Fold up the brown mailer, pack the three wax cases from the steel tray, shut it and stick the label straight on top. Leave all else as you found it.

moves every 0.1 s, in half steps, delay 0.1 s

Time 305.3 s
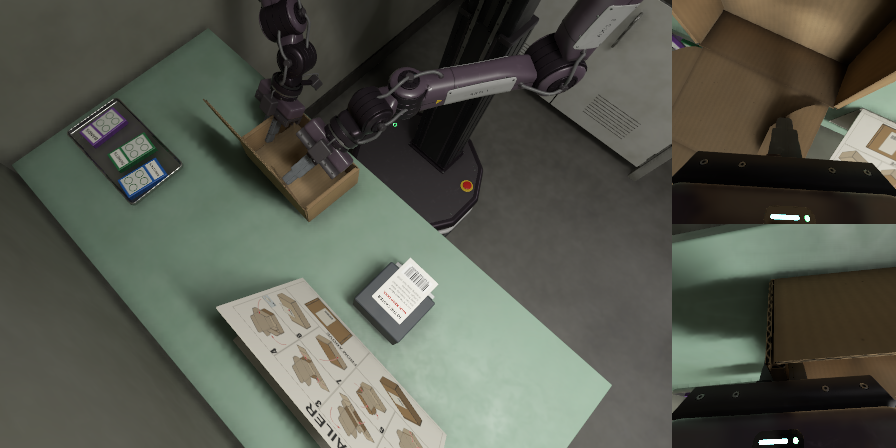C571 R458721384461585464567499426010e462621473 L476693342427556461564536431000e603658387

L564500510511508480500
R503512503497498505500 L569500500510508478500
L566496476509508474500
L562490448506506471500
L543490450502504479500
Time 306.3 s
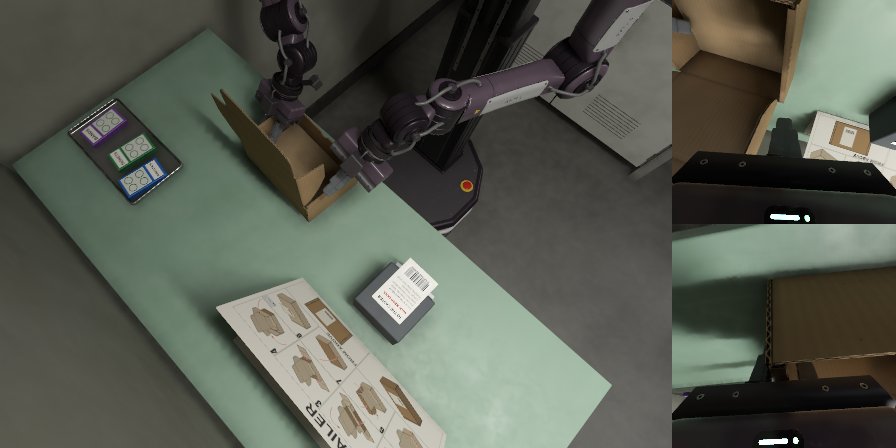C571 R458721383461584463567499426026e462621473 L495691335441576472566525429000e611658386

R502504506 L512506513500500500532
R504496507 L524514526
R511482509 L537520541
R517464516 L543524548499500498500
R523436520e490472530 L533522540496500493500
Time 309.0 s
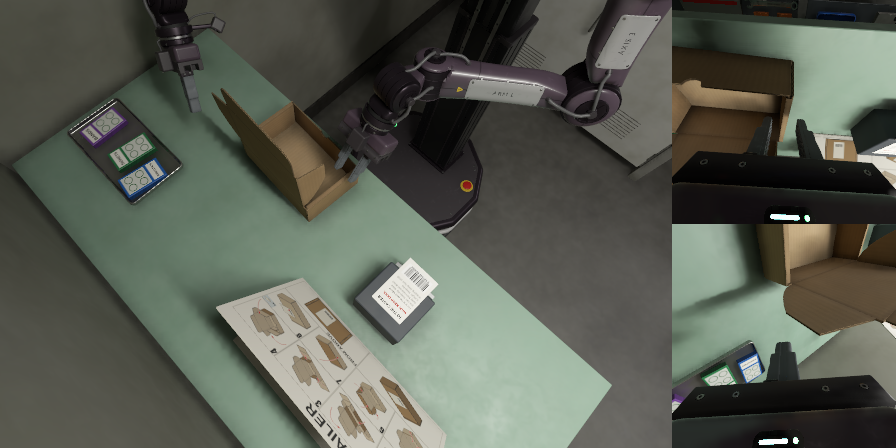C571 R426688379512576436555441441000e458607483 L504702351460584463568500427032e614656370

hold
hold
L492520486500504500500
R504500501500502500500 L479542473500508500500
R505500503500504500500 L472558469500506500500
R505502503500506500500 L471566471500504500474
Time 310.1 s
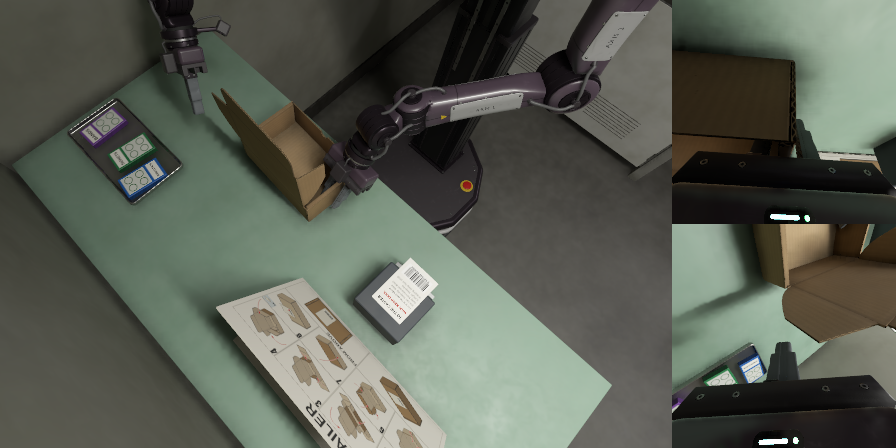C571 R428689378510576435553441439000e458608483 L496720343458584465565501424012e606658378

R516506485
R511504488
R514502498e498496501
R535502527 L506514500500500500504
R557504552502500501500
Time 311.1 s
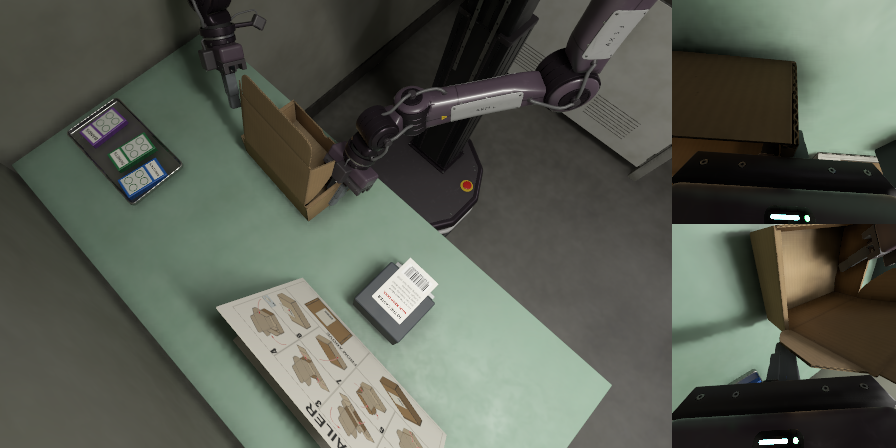C571 R448693385509582443556449435000e460607492 L496721343458584465565501424009e606658378

R551498468490510515500
R542500460488512522500
R535502456488514524500e504522486
R522500462487514520500
R511500467487510519500
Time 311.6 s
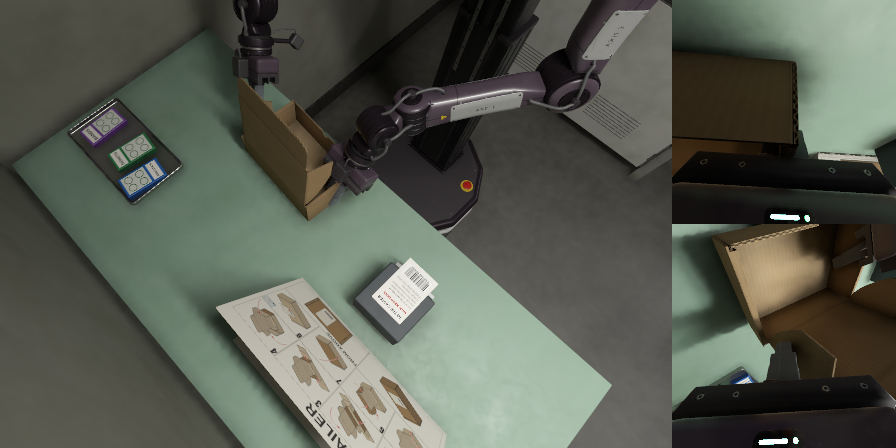C571 R458693377488576436557453433000e462611491 L496721343458584465565501424009e606658378

R504502470486510517500
R502502470486510517500
R499502475488510516500
R495500476490510515500
R495500475491510517500 L506512500
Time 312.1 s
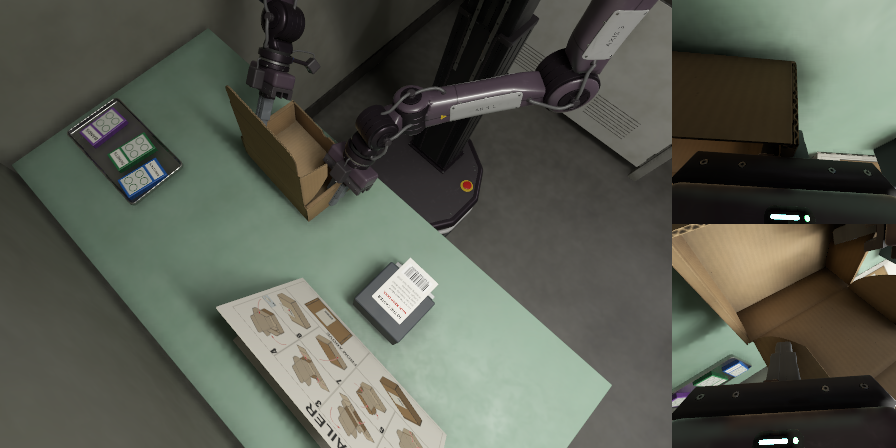C571 R458693370470565430558454432000e464618488 L496721343458584465565501424009e606658378

R495500475492508517500
R495498476497508520500
R494498479501508523500
R495498485501504518500
R495500491501502510500
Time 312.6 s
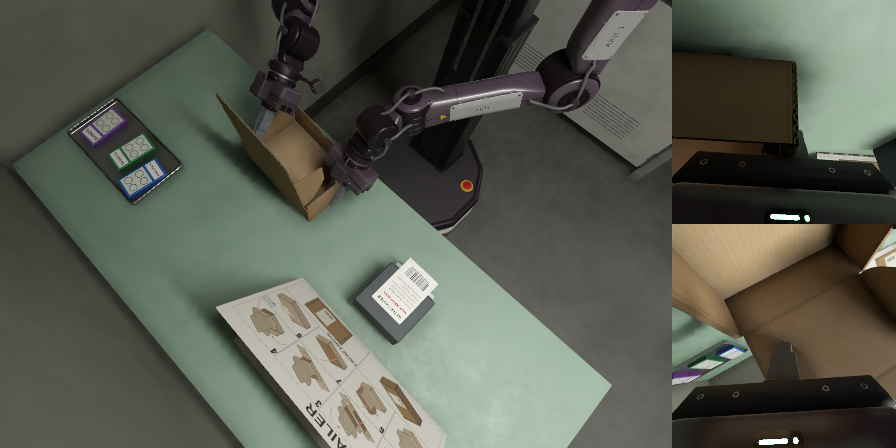C571 R456693364454556431560462429000e466624481 L496721343459584464566501425009e606658378

hold
hold
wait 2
R501498498
R502498499
R507500510509496495500
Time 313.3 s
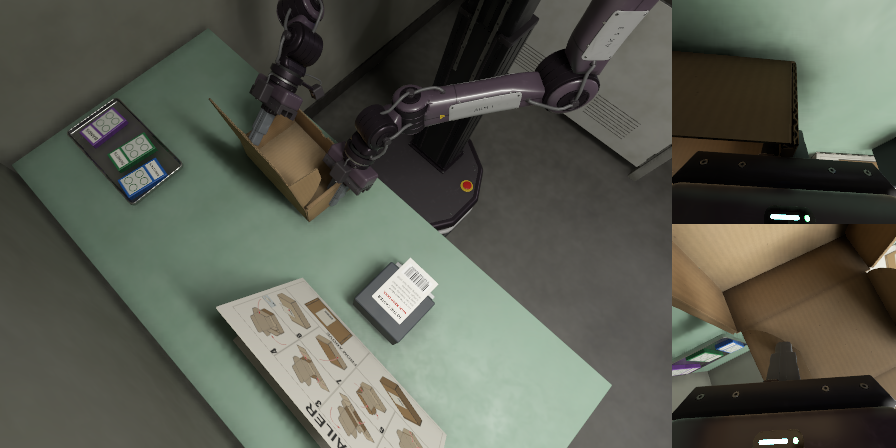C571 R456693364452555431561464429000e466625481 L496721343459584464566500425009e606658378

R514502525518492490500e487474519 L504512501500502500517
R514500531521492487500
R513500536523492487500
R510498547523492487500
R501498560523492487500
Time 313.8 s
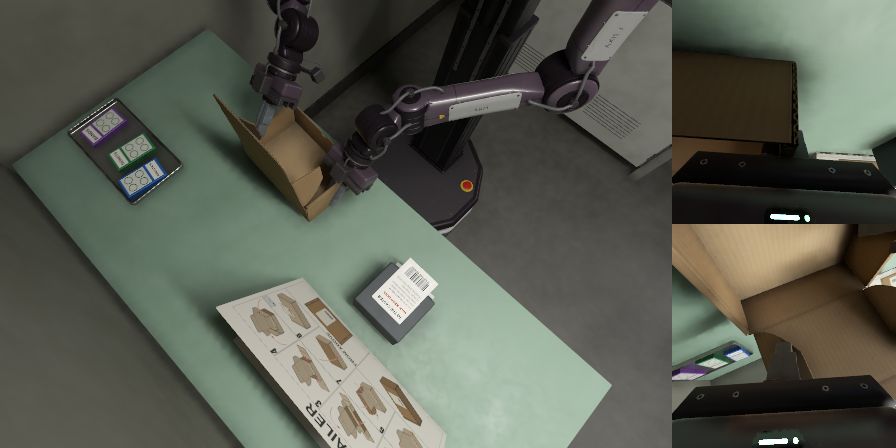C571 R459693372462570439562470428000e463617487 L496721343459584464566500425013e605658378

R476494566526494490500
R454490562527496492500 L506512498499502502500
R466492539517498495500
R488496514 L506512498
R501500502
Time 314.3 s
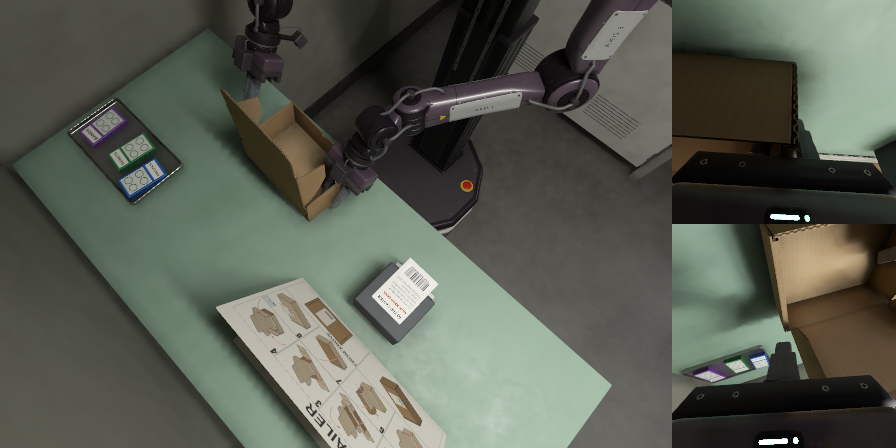C571 R452692386470582452563479426000e462611492 L496721343459584465565501424026e606658378

R502500499502500501500
hold
hold
R491500505502500499500 L511492503
R478500509504500501500 L517470509
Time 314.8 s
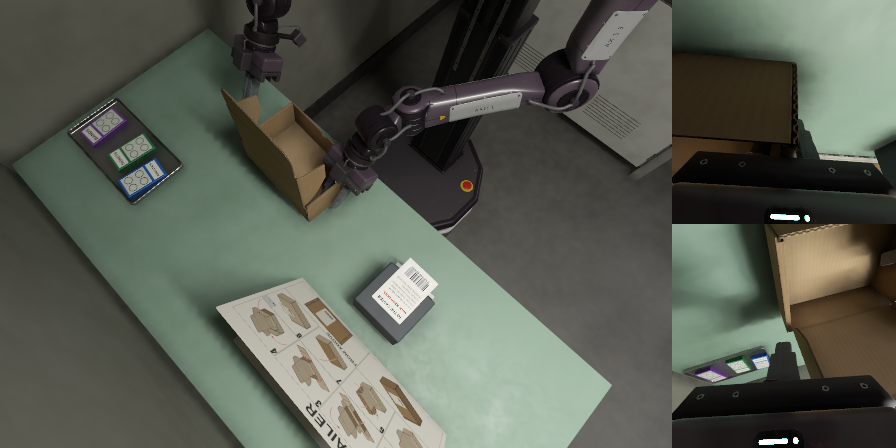C571 R451692386470583453564480425000e462611492 L497721343459585466565501424026e607658378

R459500516507498504500e493484496 L524438518
R448500522510498505500e492484494 L535422525
R465498517507500502500e496496495 L525446520e525490457
L509482508e509488439
Le501486439
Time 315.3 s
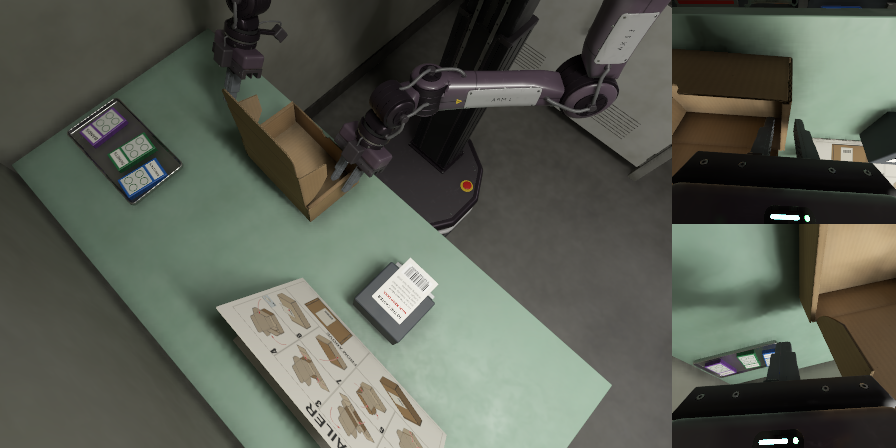C571 R441692390469585458564486425000e461608492 L502707348458584465565500424026e614656369

Le500484444
Le499482446
R501500502501500502540 L502496501500500500540e496482453
R478502504505500503540 L511482503502500499540e508490477
R448506507509500503540 L520464503506502500540e521500508
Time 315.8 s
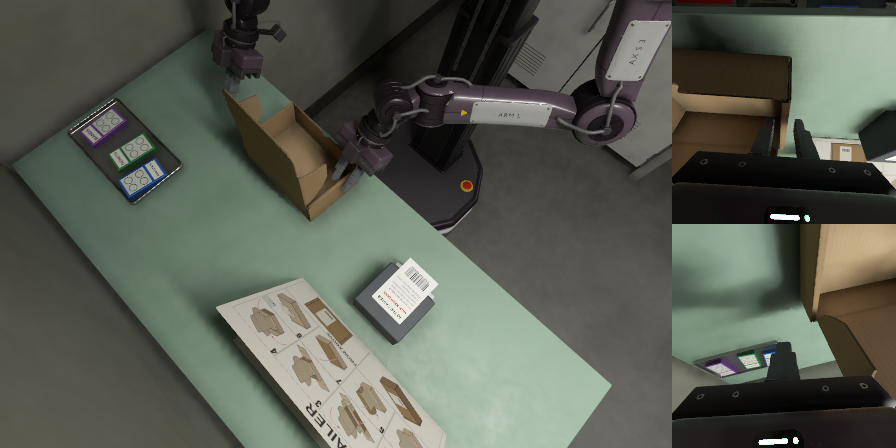C571 R440693390468585458564487425000e461608491 L502707348458584464565500424026e615652356

R440506503507500504540 L518470490516502497540e522516552
R451506502506500505540 L512488476524502497540e502530591
R456506500506500505540 L511500467528504496540e474532608
R465504500505500503538 L513504461532504495534e434526607
R475504499504500501500 L517508453536504494500e392516595
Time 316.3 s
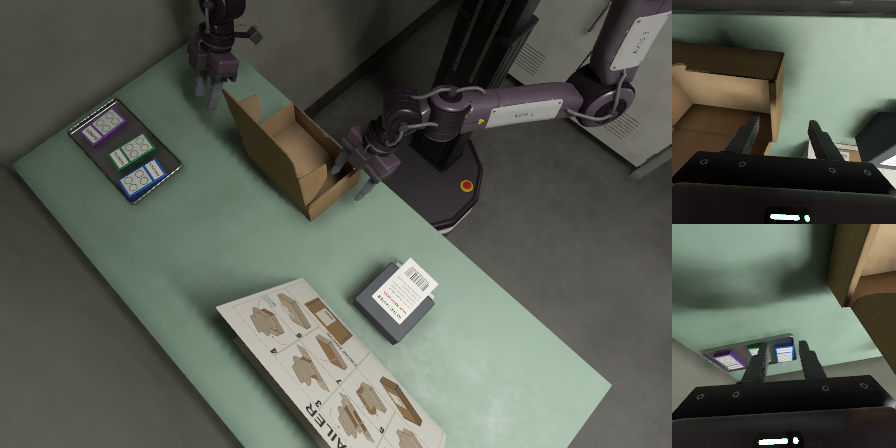C571 R425694390465587464565494424054e459609487 L506702342460590482564513424077e612658378

R481502499502500501500 L517512458534504494500e376500562
R489498499 L511514474524504495500e412492520
R500498500501500502500 L506514486512502497500e456494492
L506508492504500499500e484498488
R504496501 Le496500493
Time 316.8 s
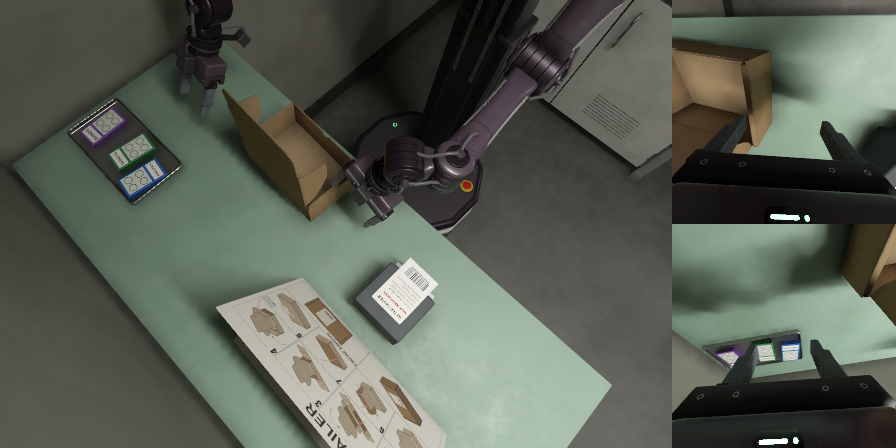C571 R422695390465587465565496424070e459609485 L508706335464593504562527427100e593658386

hold
L502498499500500500500
hold
hold
R502498501
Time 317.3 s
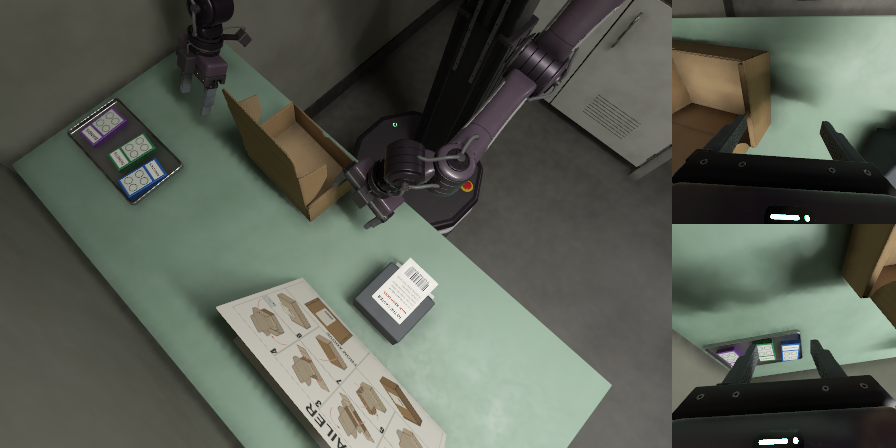C571 R422695390465587466565496424070e459609485 L508706334464593505562528427100e593658386

R504498505 L501500504 B500500502
R501498512500502500500 L498500507500502500500 B501500504
R499498519500504500500 L495498510 B502501507
R499498525500504500500 L491498513500504500500 B503501509
R500498529500504500500 L490500515500506500500 B503501511
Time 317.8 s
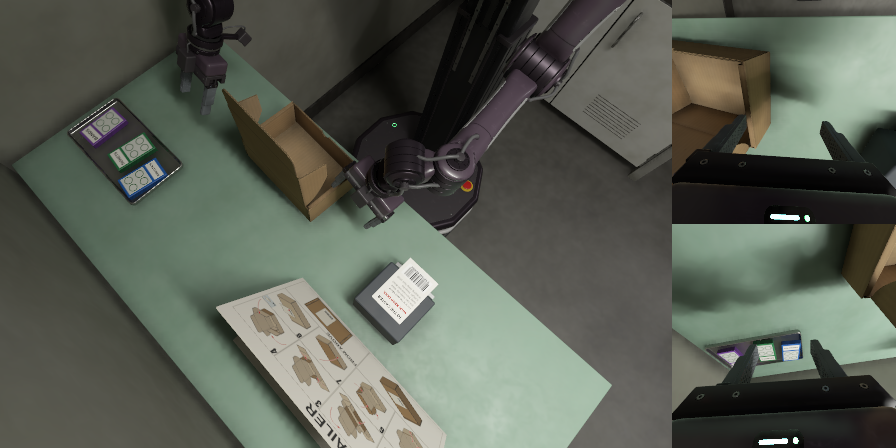C571 R422695390465587466565496424070e458608485 L508706335464593504563528427100e593657386

R499498538500506500500 L487500520501506502500 B504501513
R497498545500506500500 L485498525501506502500 B504501516
R496498549500506500500 L483498528500506500500 B505501518
R496498551500508500500 L479498529500508500500 B505501519
R496500556500510500500 L479498529500508500500 B506502520
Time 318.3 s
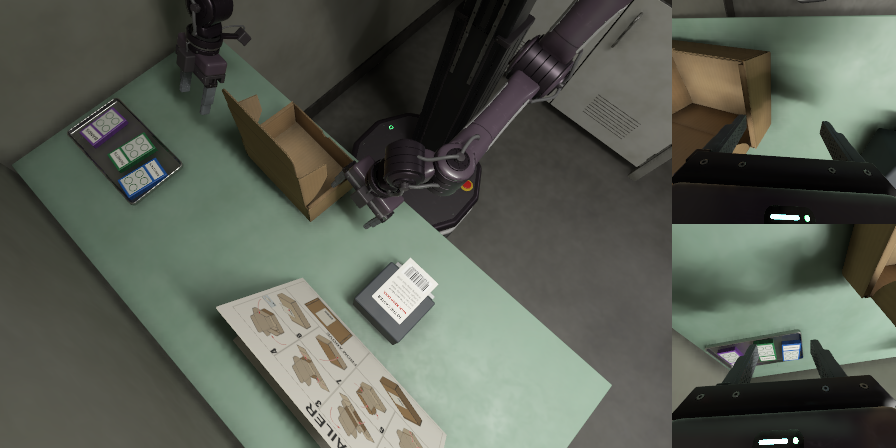C571 R422695391465587465565496424070e456604485 L508706335464593504563528427100e595657385

R496498557500510500500 L478498532500508500500 B506502521
R497498559501508502500 L479500533500510500500 B506502522
R495498562501508502500 L477500536501510502500 B506502523
R494498564500510500500 L475498537501510502500 B506502523
R495498562500510500500 L477498536500510500500 B506502522
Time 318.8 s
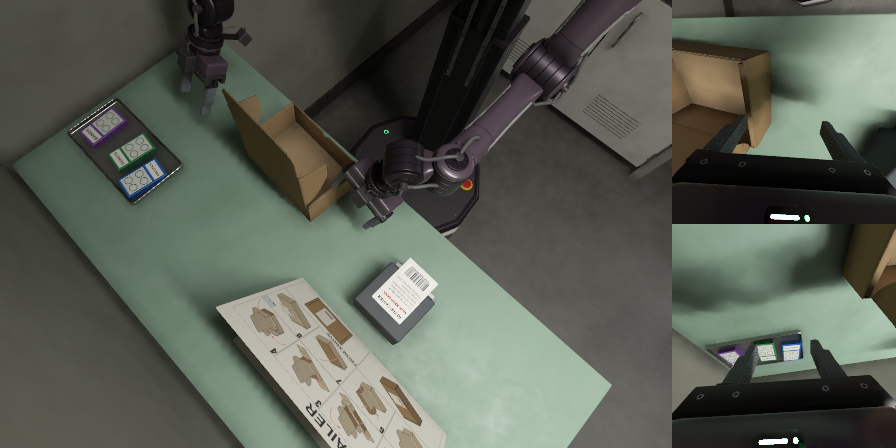C571 R422695391464587466564496424070e453597482 L508706335464593505562528427100e597657383

R495500562500508500500 L477498534500508500500 B506502522
R495498560500508500500 L478498532500508500500 B506501522
R496496556500508500500 L478498532500508500500 B506501521
R497498553500508500500 L480500531500508500500 B506502519
R496498549500508500500 L483500528501508502500 B505502518
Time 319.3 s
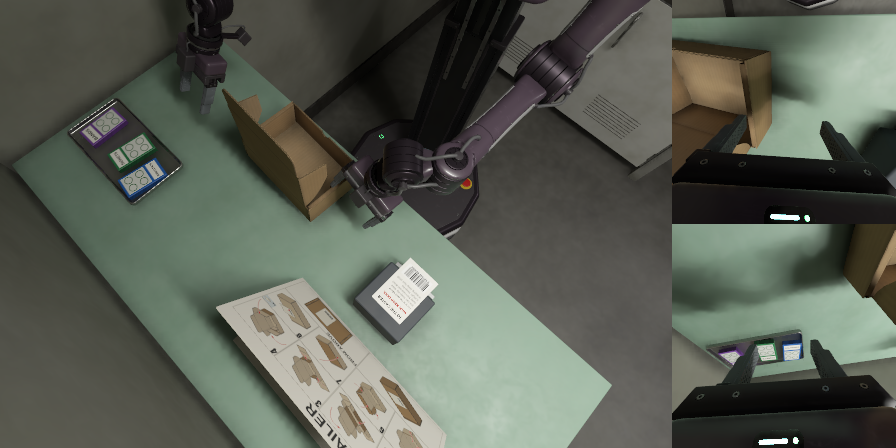C571 R421695391465587466564496424070e451589477 L507706335464593505562527427100e598657381

R499498544500506500500 L484498524501508502500 B505501516
R499498540500506500500 L486498523500506500500 B504501515
R498498534500506500500 L487498519500504500500 B503501512
R498498528 L492498515500504500500 B502501510
R500498521500502500500 L495498512 B502500507
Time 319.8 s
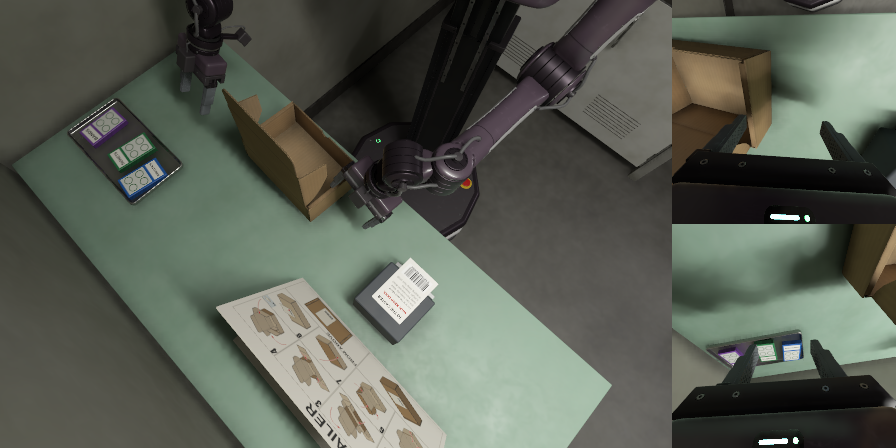C571 R421695391465587466564496423070e450583472 L507706335464593505562528427100e599657380

R500498515 L497498509500502500500 B502500505
R502498508
hold
R502498501
hold
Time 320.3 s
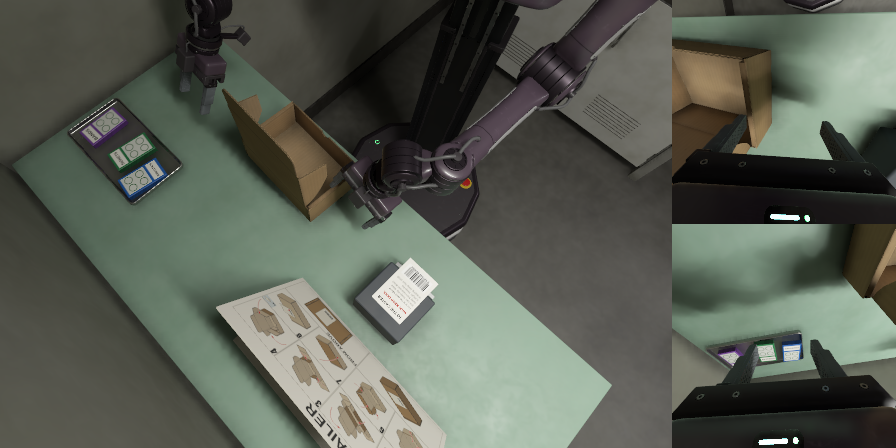C571 R421695391465587466565496424070e449582472 L507706334464593505562528427100e599657380

hold
hold
hold
R489500497500500500497
R472504491500500500497
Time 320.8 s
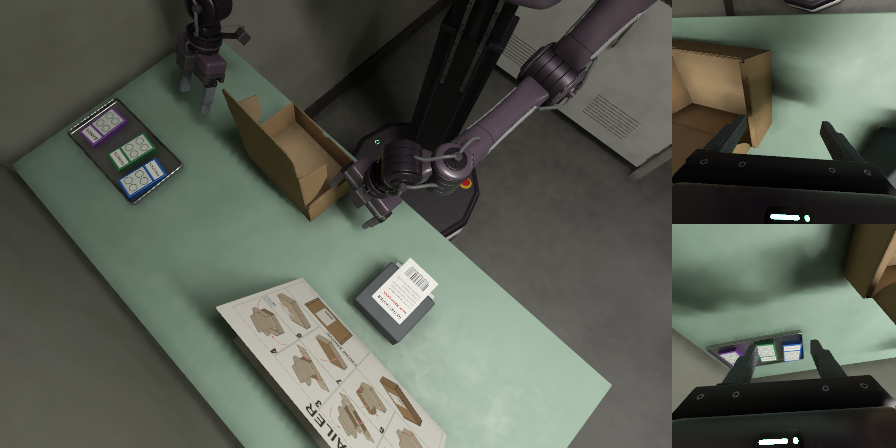C571 R420695391465587466565496424070e449583471 L507706335464593505562528427100e599657380

R451510483502500501500
R431516479
R422518475502502501500
R420518476504502501500
R419516474
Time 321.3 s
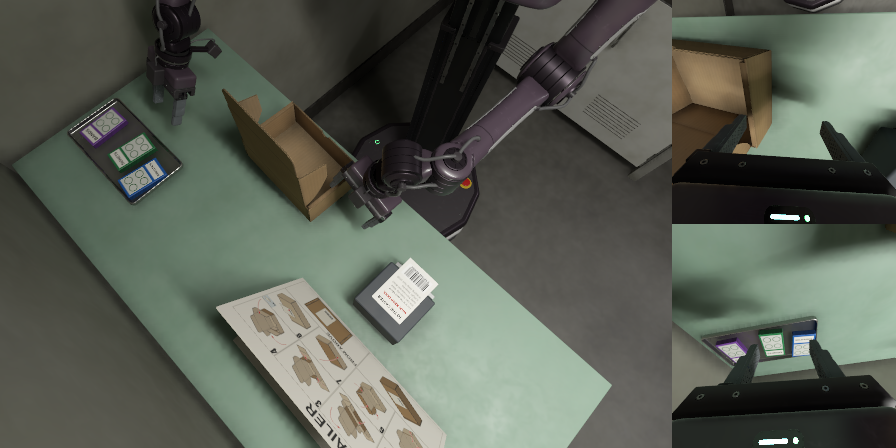C571 R401700385464588468564498423067e447593464 L507706335464593505562528427100e599657380

R421518473502502501500
R433528470
R444536467502500501500
R460532472
R478520482
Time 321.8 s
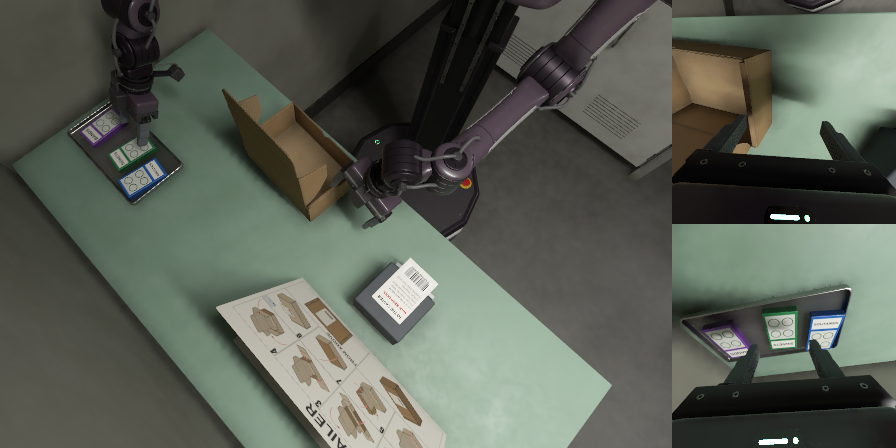C571 R383709376464589470564500423067e445606449 L507706334464593505562528427100e599657380

R492506494
R500498500
hold
hold
R497510497
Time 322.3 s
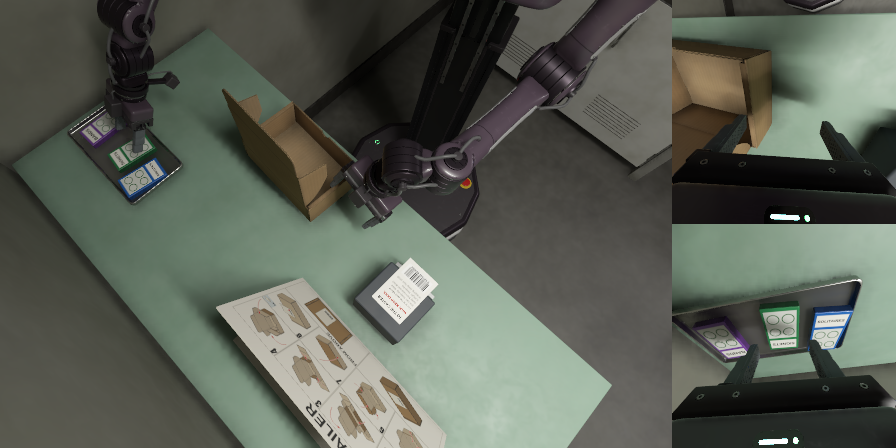C571 R381710375464588470564500423067e446607447 L507706335464593505562528427100e599657380

R489522493
R488534493
R488538495
R496536499
R501526502
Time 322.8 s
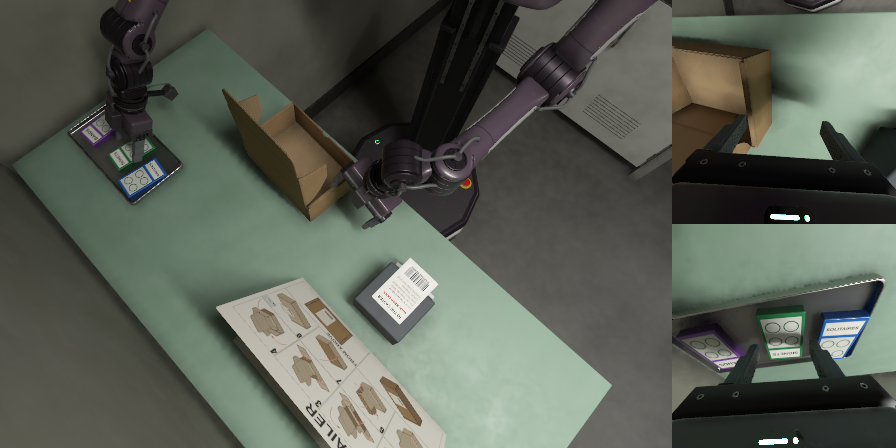C571 R378720373464589470564500423067e448614438 L507706334464593505562528427100e599657380

R503512503
R504502501
hold
R502496501500500500485
hold
hold
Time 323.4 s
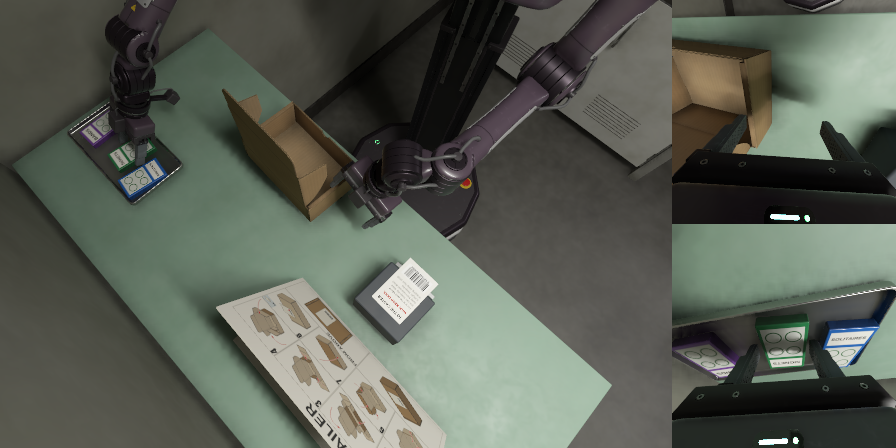C571 R378722374464588470564500423067e448616437 L507706335464593505562528427100e599657380

hold
hold
hold
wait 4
R505494503
hold
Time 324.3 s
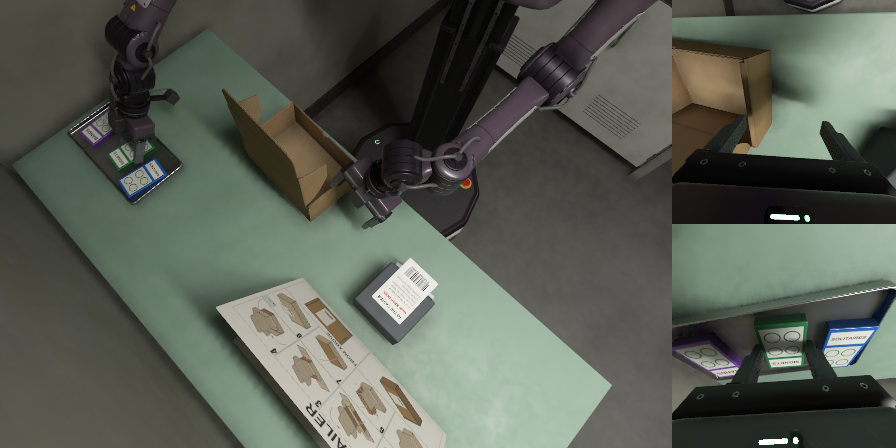C571 R378722374464588470564500423055e448616437 L507706335464593505562528427100e599657380

hold
hold
R504482501
R504462501
R506438505e486460529
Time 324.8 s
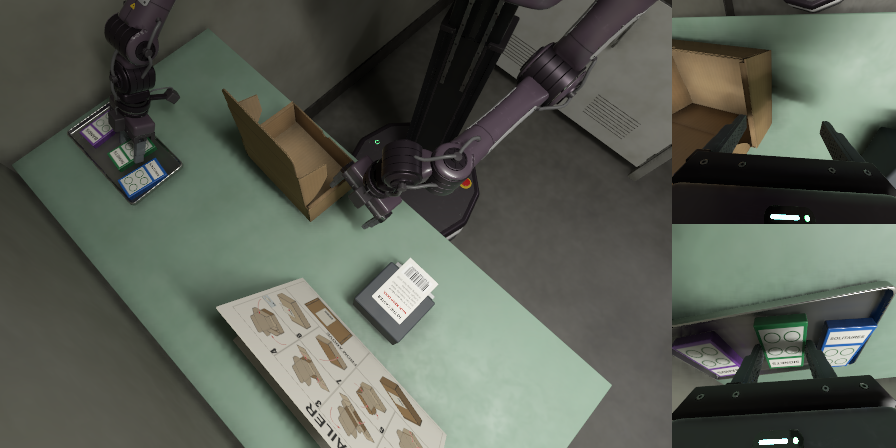C571 R378719374464588470564500423055e447613440 L507706335464593505562528427100e599657380

R511418507
R519416513500498500500
R528424517500496500500
R547446524
R565470531
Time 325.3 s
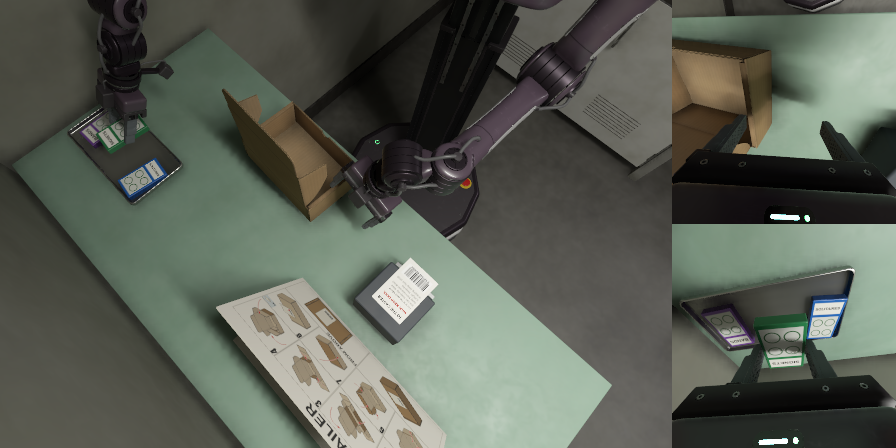C571 R383699377464588470565500424055e445599455 L507706335464593505562528427100e599657380

R577486535
R583494540500498500500
R587498541
R587500541499498498500
R587500541
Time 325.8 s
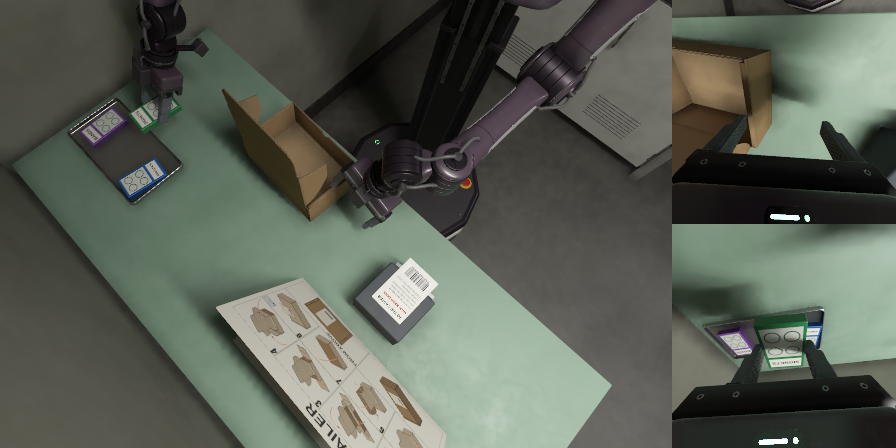C571 R405697387464588470566501424055e448588467 L507706335464593505562528427100e599657380

R587498541
R587500541500498500500
R587500541
R588498543
R588498543
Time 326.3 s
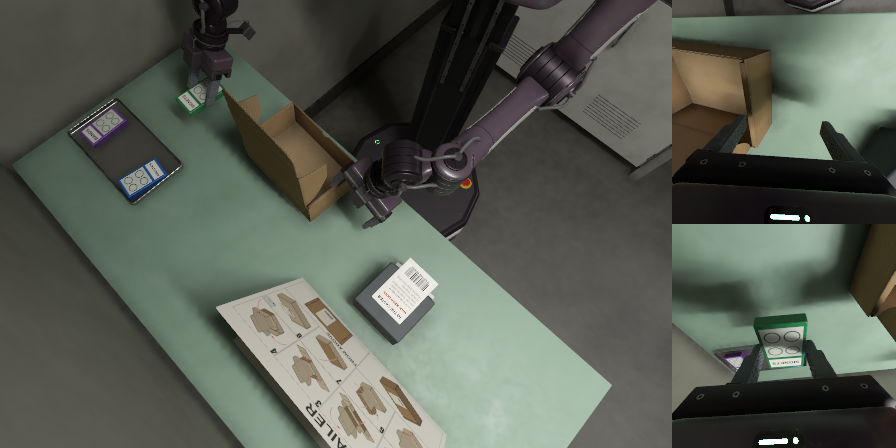C571 R426697397465588469566500425055e450580473 L507706335464593505562528427100e599657380

R585500540498498501500
R585500533
R582500517
R579500498
R572500470
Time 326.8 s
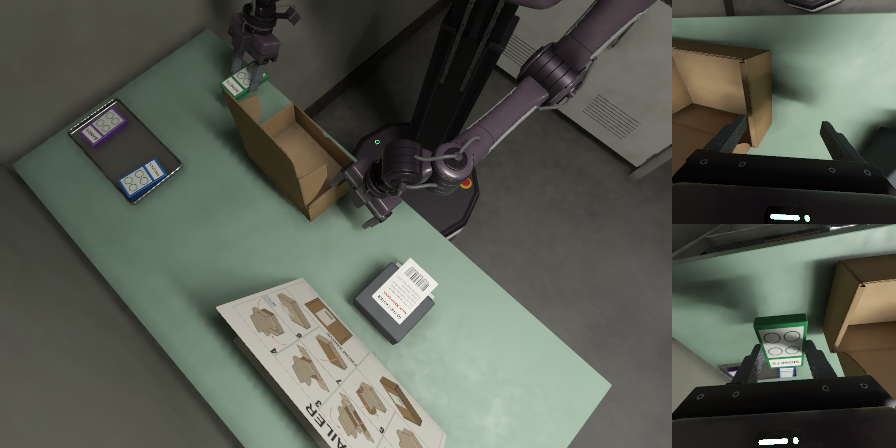C571 R451697406465588468567500426055e451577474 L507706335464593505562528427100e599657380

R568500448
R566500434
R565500431
R565502431
R560502428e491582434
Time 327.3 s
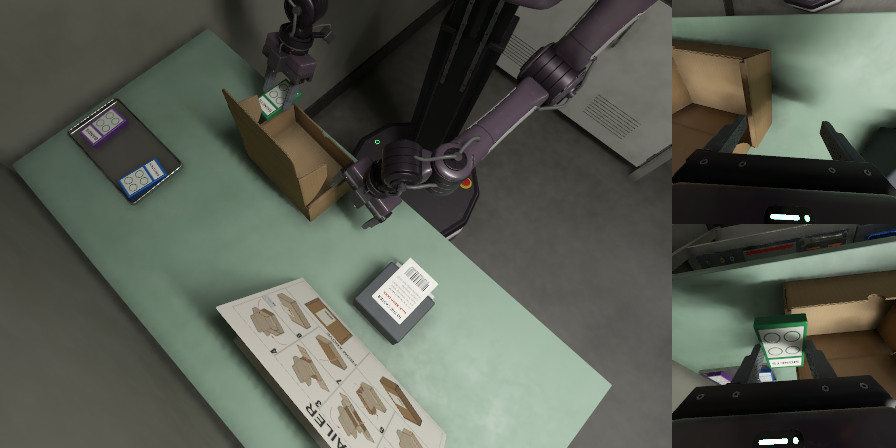C571 R469698390465588468567500426055e448597465 L507706335464593505562528427100e599657380

R554504428502500499500e498588423
R545506428e509590424
R534508446
R523506466
R513502488
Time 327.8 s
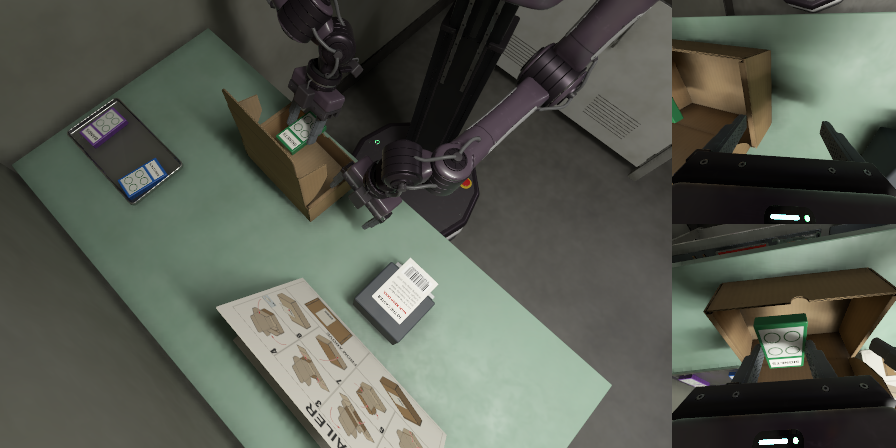C571 R481699372465588469567500426055e450617448 L507706334464593505562528427100e599657380

hold
hold
hold
hold
hold
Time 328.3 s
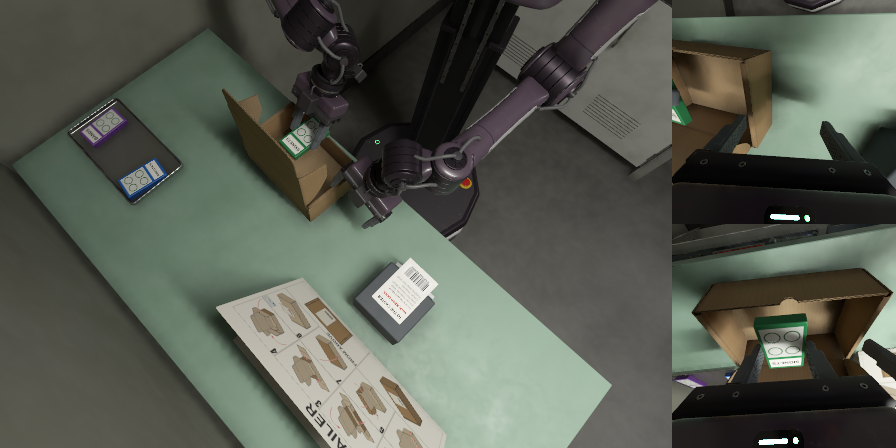C571 R482700371465588469567500426055e450618448 L507706335464593505562528427100e599657380

R502500499
hold
hold
hold
R493506483
R485518469
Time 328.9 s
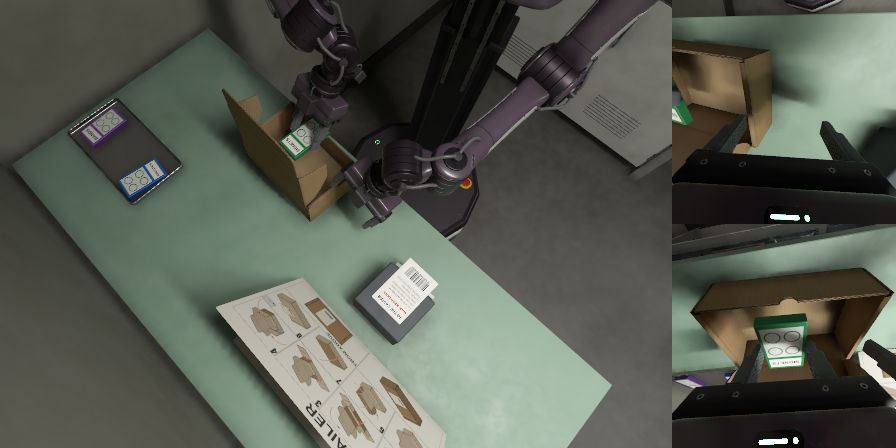C571 R482700371465588469567500426055e450618447 L507706335464593505562528427100e599657380

R485544469498498501500
R487568477
R492574488
R499568496e507514473
R502548499e505510475
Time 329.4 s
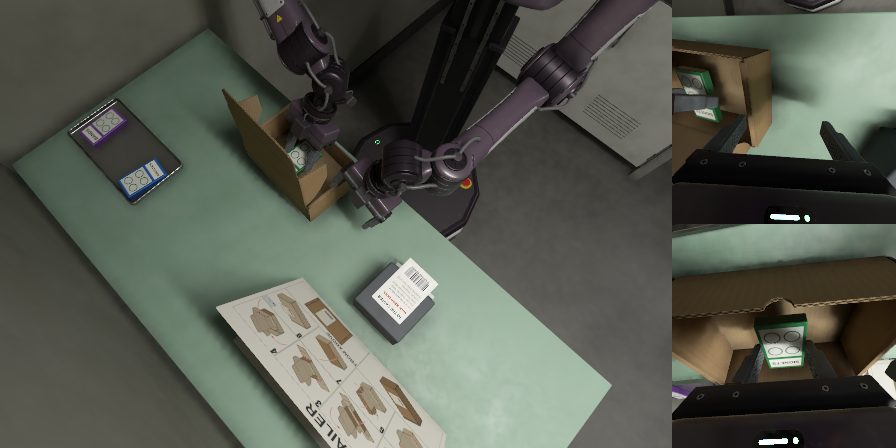C571 R478716364465588468568500426055e451621441 L507706335464593505562528427100e599657380

R502530501500500500514
R502514501
hold
hold
hold
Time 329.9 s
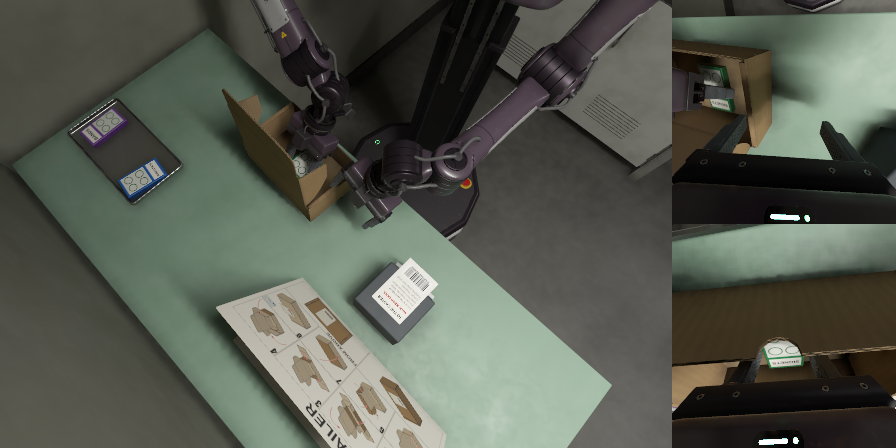C571 R478722364465588468568500426069e452622439 L507706335464593505562528427100e599657380

hold
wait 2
R503482503
R506462507
R511438516
R514422527
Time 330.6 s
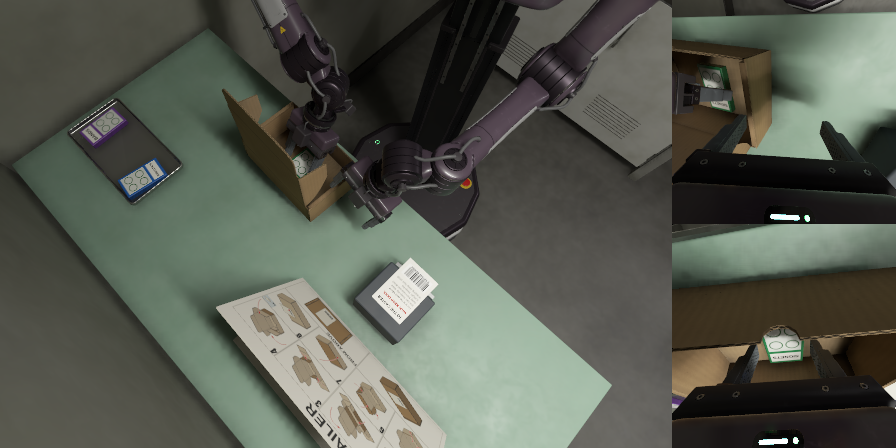C571 R478716365466588468568500426069e451620443 L507706335464593505562528427100e599657380

R506424542
R495440554
R476464566
R458484575
R449494580
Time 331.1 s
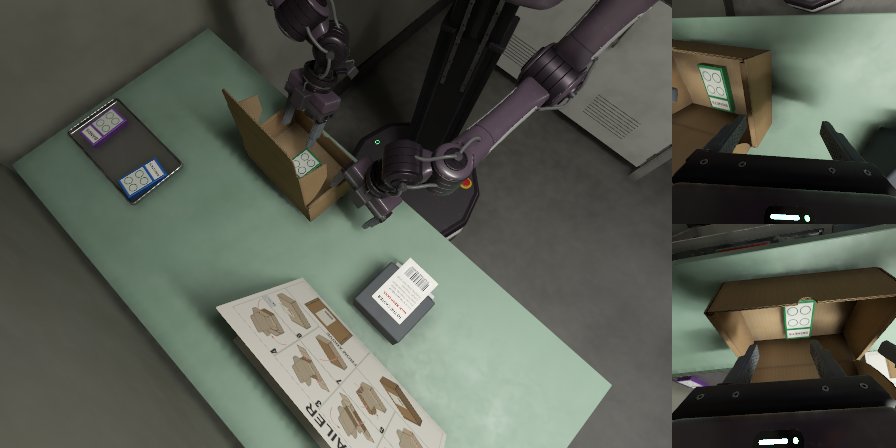C571 R476701379466588468568500426069e447604458 L507706335464593505562528427100e599657380

R445496581
R442496578
R441496574
R438496566
R439498554
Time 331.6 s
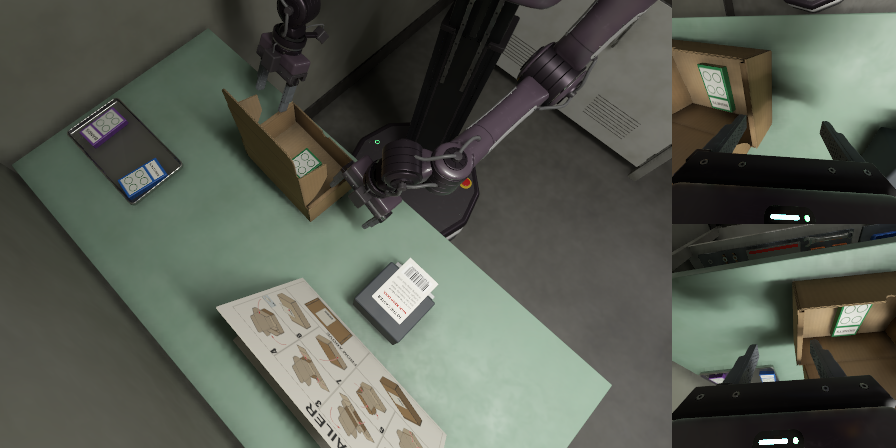C571 R459700400466588468568500426069e450583472 L507706335464593505562528427100e599656380

R436498523
R431498493501502502500
R431496464
R429496444500502500500
R427496438
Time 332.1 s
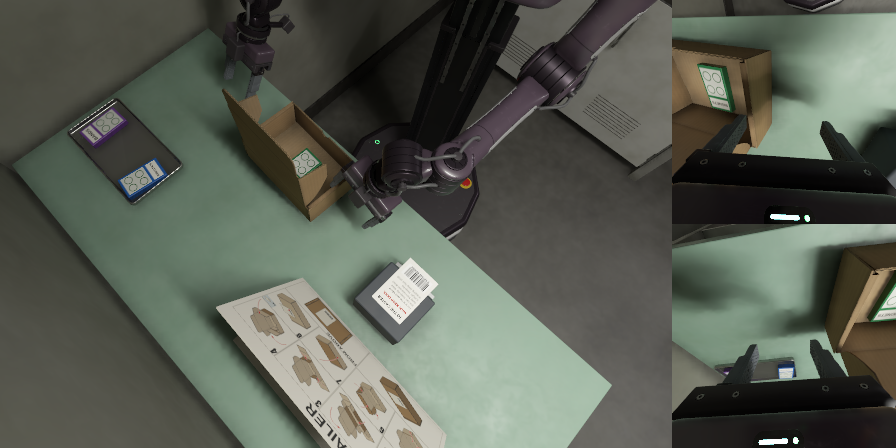C571 R442700401465588468567500426069e450580473 L507706335464593505562528427100e599656380

R427496438500502500500
R429496438500504500500
R429494438
R429494438
R427496438501502502500e487542450
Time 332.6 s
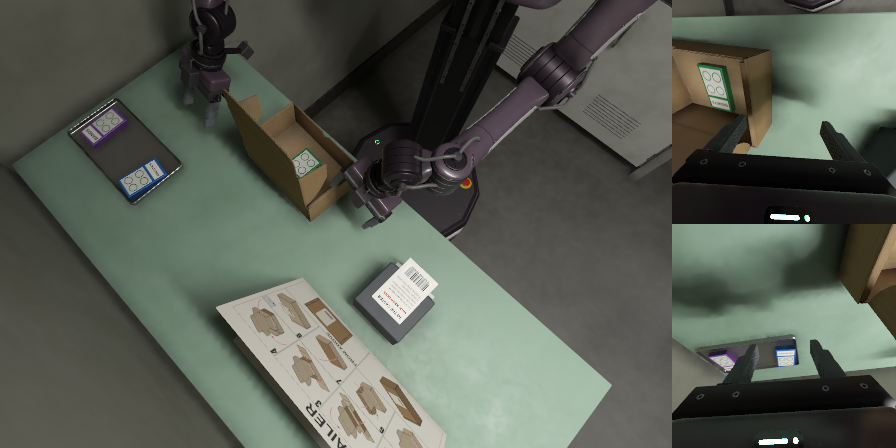C571 R419699382465588469565500424069e447592464 L507706335464593505562528427100e599657380

R428496440e487538443
R427494438500502500500
R430498441500502500500
R435502442
R449526455501504502500
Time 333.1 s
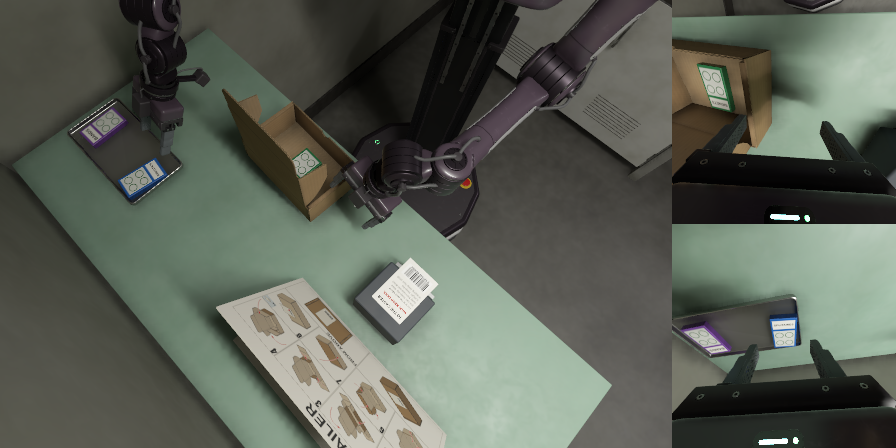C571 R398699365464588470564500423069e444603448 L507706335464593505562528427100e599657380

R464548471501506502500
R481548485
R493536496498502501500
R500518500
hold
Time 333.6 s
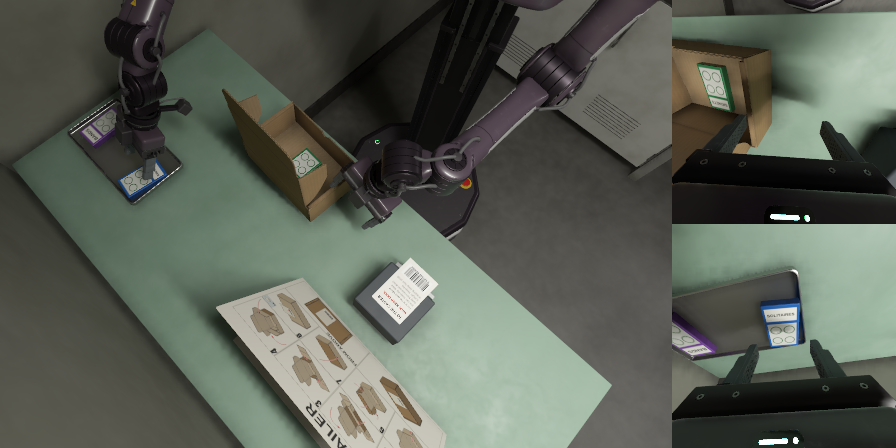C571 R390710358463588471562500421069e446610438 L507706335464593505562528427100e599657380

R502496501
hold
hold
hold
R502496501
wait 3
R497506497
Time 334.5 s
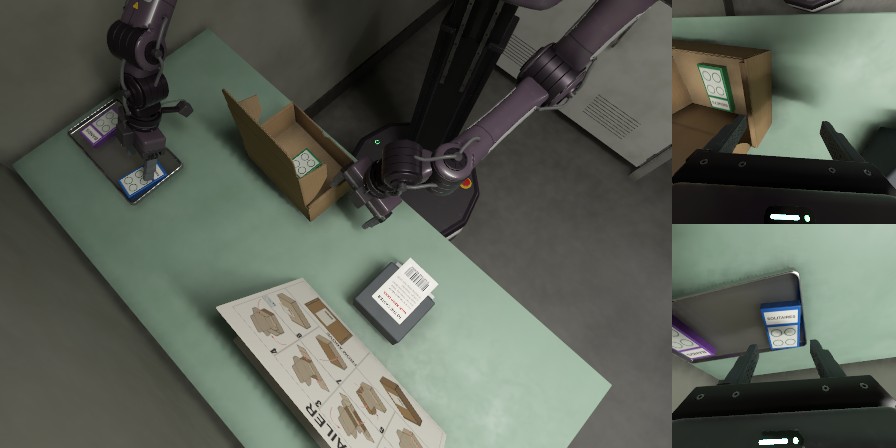C571 R390710358463588471562500421069e446610438 L507706335464593505562528427100e599657380

R489516493
R485528490
R481534491
R490532495
R498522499501500502500
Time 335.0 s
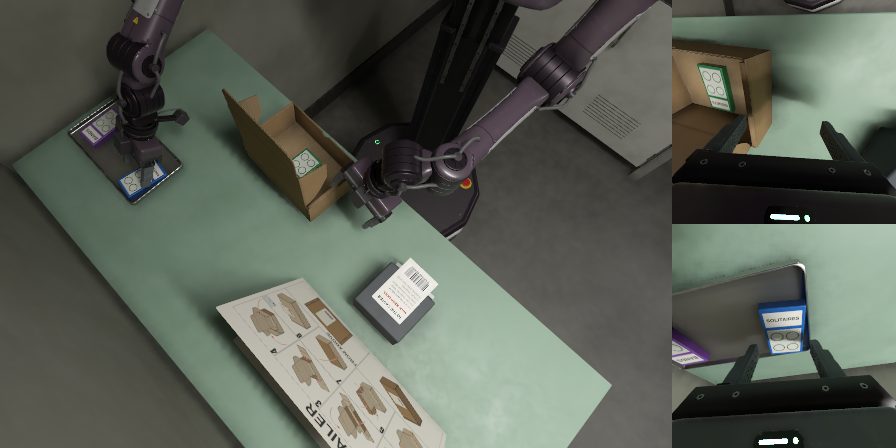C571 R386717356463588471562499421069e449616429 L507706335464593505562528427100e599657380

R500512506
R497502511
R494498514
R493498512
R497500509
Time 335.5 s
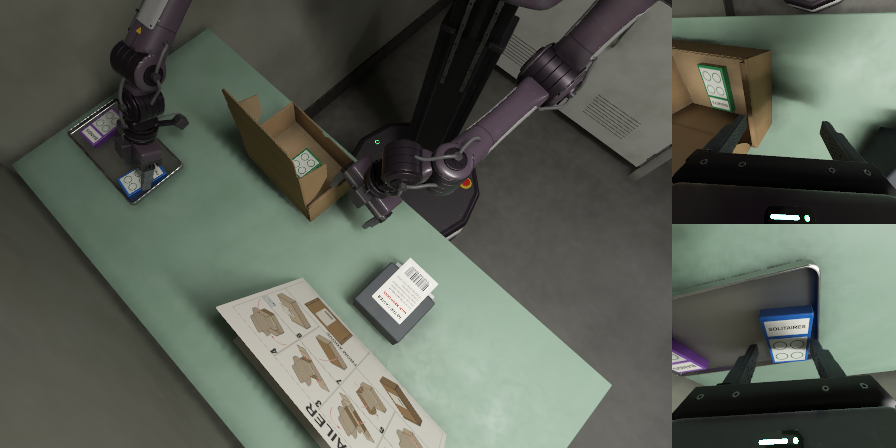C571 R384720358463588471562500421069e449617429 L507706335464593505562528427100e599657380

R500500506
R502500501
R504502499
hold
hold
